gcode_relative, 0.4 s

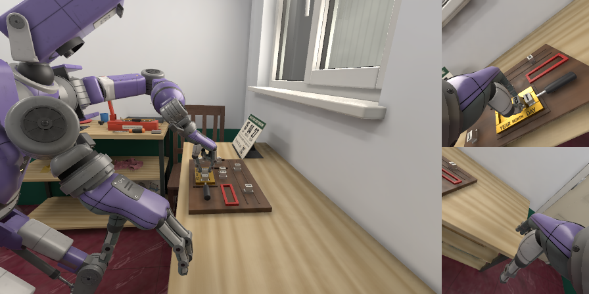R 440 -310 108, 0 0 -100, 100 0 0, 96, tips 15 -12 123, 21 106 124, 4 106 125, -13 107 122. L 528 156 64, 0 0 -100, -100 -7 0, 8, tips 15 -30 124, 16 -62 125, 7 -44 65, -10 -42 58. Camera 528 -614 372, 7 96 -28, 100 -6 4

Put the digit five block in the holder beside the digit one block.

T2 G91 G1 X0.7 Y-3.2 Z-2.3 A0.2 B-0.7 C0.0 S0.0
